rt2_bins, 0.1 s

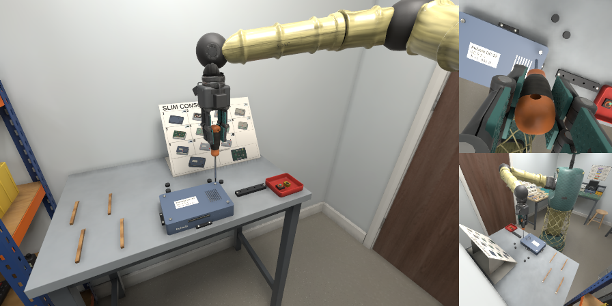R 745 -329 236, -1 1 -100, -37 -93 0, 30. Base. Camera 329 110 472, 57 -70 -44, -77 -63 1

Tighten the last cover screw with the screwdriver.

0 125 130 129 128 128 169 206 128 128 128
